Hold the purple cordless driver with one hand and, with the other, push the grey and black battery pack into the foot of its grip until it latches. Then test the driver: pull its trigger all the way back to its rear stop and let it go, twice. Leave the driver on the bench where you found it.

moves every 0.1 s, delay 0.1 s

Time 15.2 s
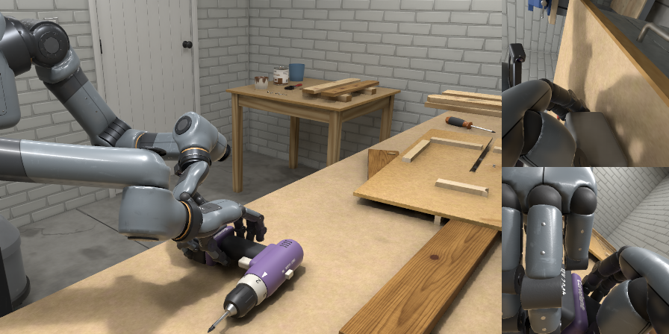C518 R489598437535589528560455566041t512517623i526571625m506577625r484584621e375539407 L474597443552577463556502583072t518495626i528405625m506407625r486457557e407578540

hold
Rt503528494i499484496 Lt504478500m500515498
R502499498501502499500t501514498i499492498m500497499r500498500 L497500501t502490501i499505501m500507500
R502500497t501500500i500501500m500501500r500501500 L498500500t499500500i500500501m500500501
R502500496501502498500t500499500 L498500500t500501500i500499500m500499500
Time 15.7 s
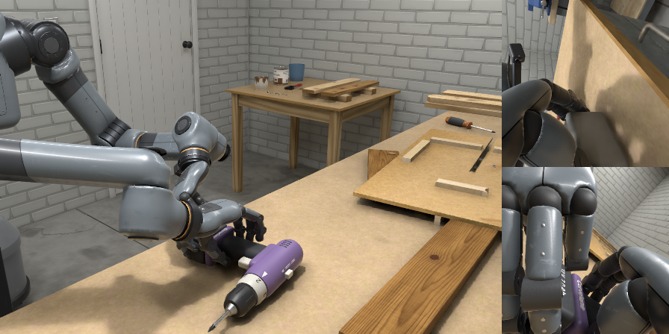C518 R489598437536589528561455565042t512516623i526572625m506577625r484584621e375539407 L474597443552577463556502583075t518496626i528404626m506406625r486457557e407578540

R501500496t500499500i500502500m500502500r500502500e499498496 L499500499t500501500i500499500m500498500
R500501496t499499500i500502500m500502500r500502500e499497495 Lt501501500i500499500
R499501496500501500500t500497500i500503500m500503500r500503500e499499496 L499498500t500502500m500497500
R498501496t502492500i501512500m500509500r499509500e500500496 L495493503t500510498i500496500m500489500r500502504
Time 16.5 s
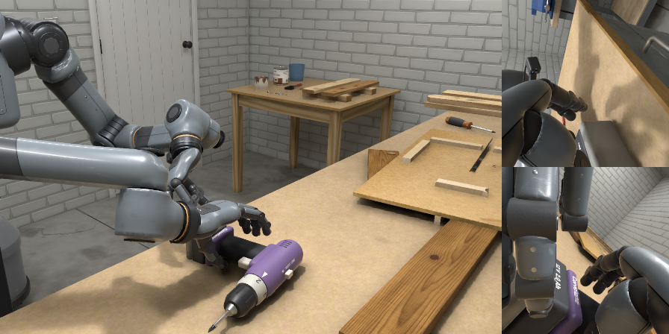C518 R490597435540588526559454567074t517507624i528596624m506599624r482604621e376537406 L468588448552577463555502583096t517513622i529394624m506393625r487458562e405577544

R503506495489494491500t503479497r500496500 L482468513r500501504
R503508493487494491500t500479496r500495500 L482468512
R504509492486494491500t497480496r500495500 L484469510
R504509492486494492500t495482496r500495500 L488475508r500500501
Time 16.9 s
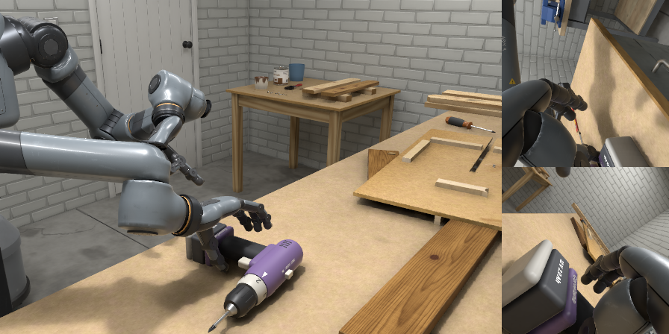C518 R492596434550586513545462581083t520496624i528595625m506595624r483598621e376536407 L458572454553577463555502583096t517513622i529394623m506393625r487459566e404574550

R504509494485494493500t495485496r500495500 L493482505
R505507495485494494500 L497491502
R505504496486494495500t499496498
R504501498488496497500t500502500
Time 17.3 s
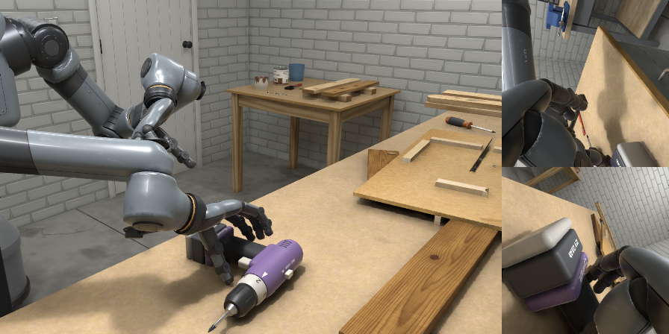C518 R494599431555583499536477590094t516484620i528595625m506595624r483594621e377536408 L457569455552577464555502583096t517513622i529394623m506393625r487459567e404573551

R503499500491497498500t500512503
R502499500495498499500t501513503 L499500500
Rt501511502 L500500500
R500500500
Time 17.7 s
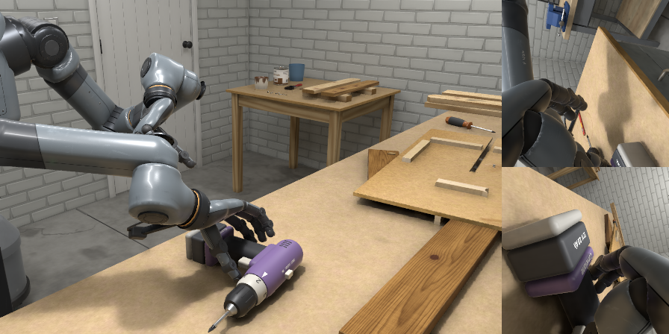C518 R495598431556582495534483592082t517497623i528595625m506595624r483594621e378534411 L457569455552577464555502583096t517513622i529394623m506393625r487459567e404573552

L500500499
hold
hold
hold
hold
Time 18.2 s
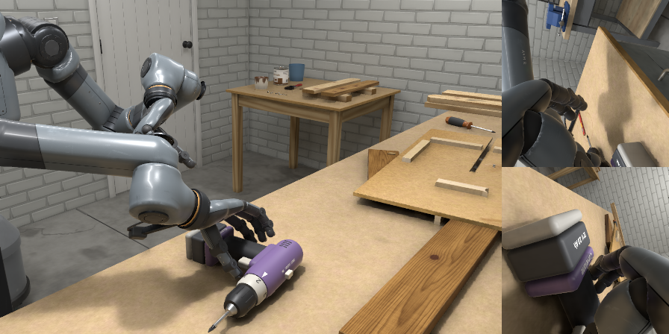C518 R495598431556582495534483592080t517499623i528595625m506595624r483594621e378534410 L457569455552577464555502583096t517513622i529394623m506393625r487459567e404573552

L499499500
hold
hold
hold
Rt502517501i499487501m500489500r501488500
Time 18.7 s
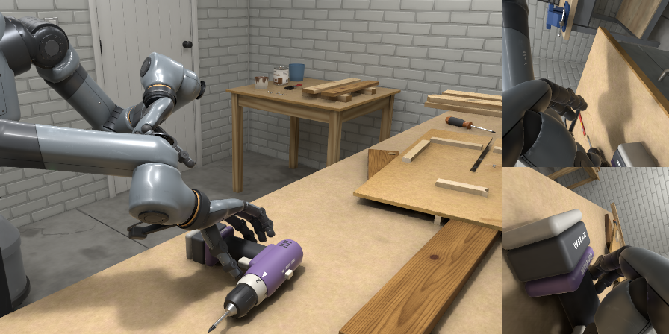C518 R495598431556582495534483592080t517499623i528595625m506595624r483594621e378534410 L457568455552577464555502583096t517513622i529394623m506393625r487459567e404573552

Rt503526501m500490501
Rt503525501i499487501m500491501r501489500
Rt503524499i499488499m500491500
Rt504524498i499487499m500491500r500496500 L500500500
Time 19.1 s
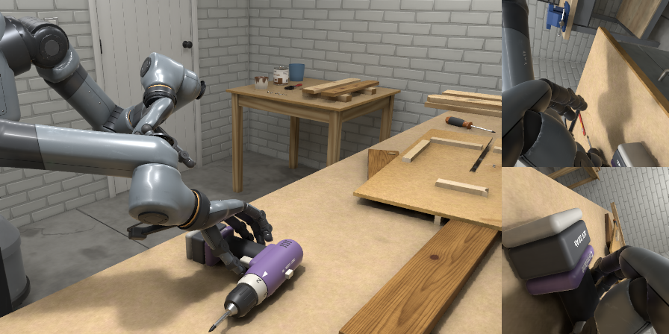C518 R495598431556582495534483592051t519515625i527583625m506582625r484583621e378534410 L457568455552577464555502583096t517513622i529394623m506393625r487459567e404573552

Rt504524498m500491500r500495500
Rt504524497m500492500r501494500
R499499500500500500500m500491500r501494500
Rt503524497m500491499r501494500
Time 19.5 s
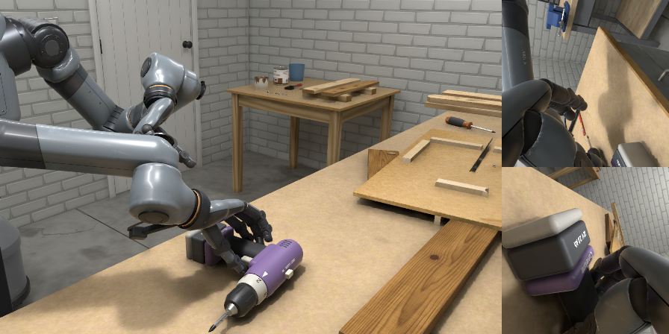C518 R495598431556582494534483593048t519516626i527582625m506580626r484581621e378534410 L457568455552577464555502583096t517513622i529394623m506393625r487459567e405573551

hold
hold
R499500500
hold
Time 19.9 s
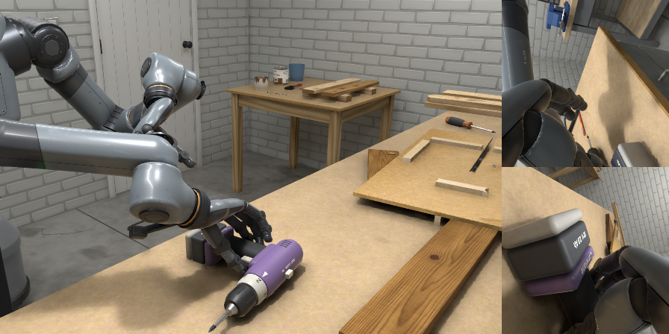C518 R495598431556582494534483593048t519516626i527581625m506579626r484580621e378534410 L457568455552577464555502583096t517513622i529394623m506393625r487459567e405573552

hold
Rt500504499i500499500m500501500r500503500
Rt497481497i501507500m500505500r500505500
Rt496475496i501511500m500507500r499507500
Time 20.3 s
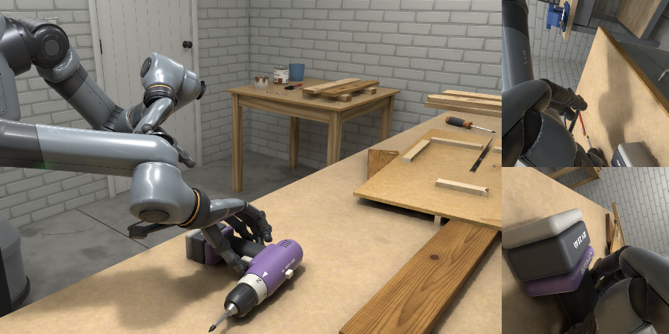C518 R495598431556582494534483592055t519510626i527584625m506581626r484582621e378534410 L457568455552577464555502583096t517513622i529394623m506393625r487459567e405573551

Rt496479495i501511499m500507500r499506500
Rt498486497i500504500m500501500r500501500
Rt499497499i500496500m500498499r500498500
Rt501505501i499494500r500497500
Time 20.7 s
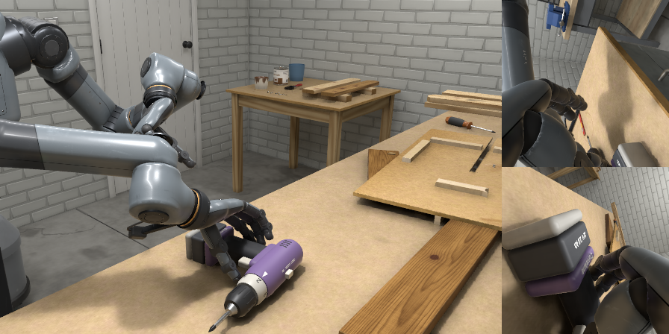C518 R495598431556582494534483592081t515490622i527590625m506584626r484585621e378534410 L457568455552577464555502583096t517513622i529394623m506393625r487459567e405573551

Rt501509502i499495500
Rt501508501m500500499
Rt501506501
Ri500499500
